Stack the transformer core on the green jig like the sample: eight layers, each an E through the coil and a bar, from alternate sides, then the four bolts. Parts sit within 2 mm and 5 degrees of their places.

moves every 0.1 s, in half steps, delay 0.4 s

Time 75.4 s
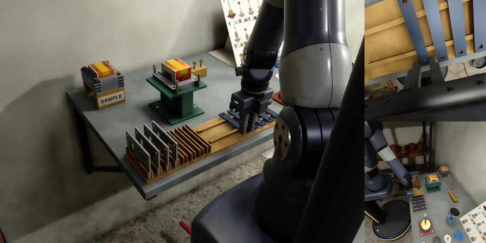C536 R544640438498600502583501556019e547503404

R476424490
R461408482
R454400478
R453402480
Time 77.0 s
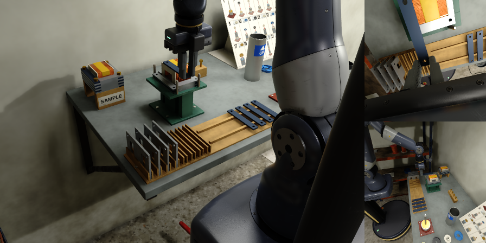C536 R499602449498600502583500555018e535494384

hold
hold
hold
hold
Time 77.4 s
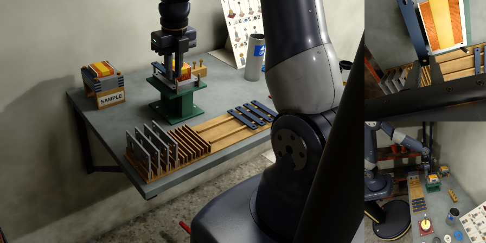C536 R492607455498600502583500555018e528499393

hold
R504498499
hold
R502498499
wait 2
R501504504500498500500
R503514510
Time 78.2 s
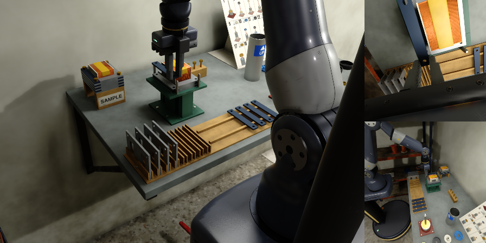C536 R493606455498600503583500555018e528499393

R502526508498498499500
R501534502
R500530500498500499500
R502518499498500499500
R504506501498500499500
R504500501498500501510
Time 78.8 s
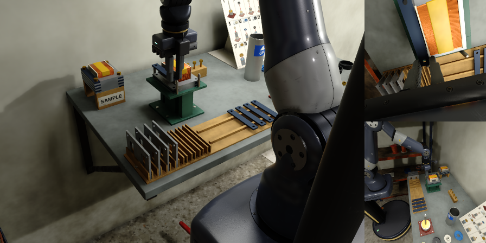C536 R493610457499600502583500556018e527501395

R504500501500500500505
hold
hold
hold
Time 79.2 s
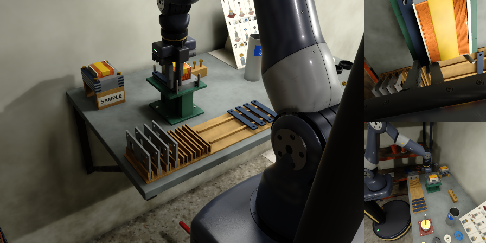C536 R493614457500600500583500556018e526503398

hold
R501476498
R504454491500502500493
R517450464
R525464434
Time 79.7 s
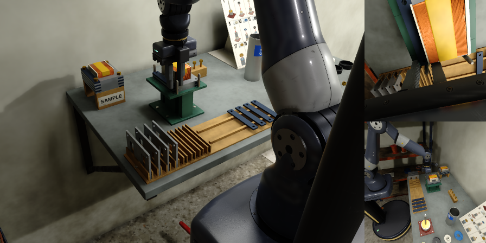C536 R493615457500600500583500556023e526503399

R511488416
R489512405
R475522401
R472524404
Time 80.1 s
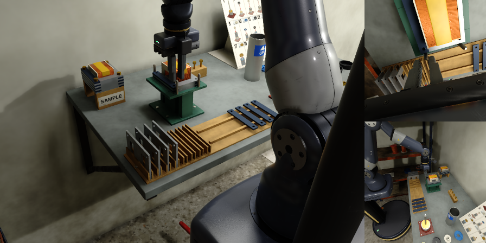C536 R496606450500600500583500556016e530497390

R473528406
R475534414
R484538444
R492538473
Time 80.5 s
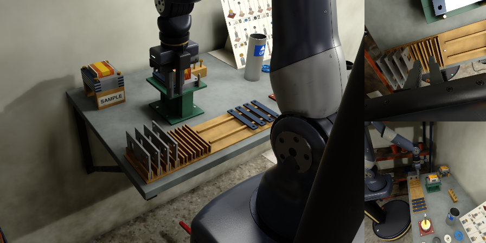C536 R493609432500600500583500556016e531494381

R498524492
hold
hold
R502498501
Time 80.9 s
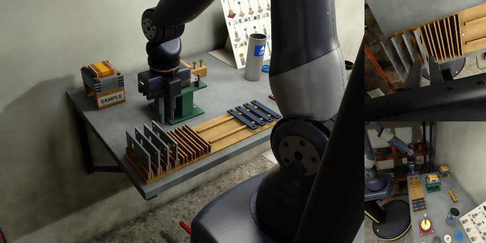C536 R488616416500600500583500556016e528493377

hold
hold
R500516500
R500532500
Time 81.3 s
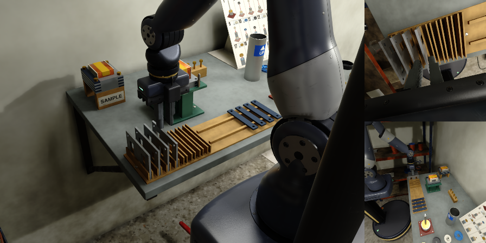C536 R488618416500600500583500556016e526494378

R500538500
R500532500
R500518500
hold
R502500499
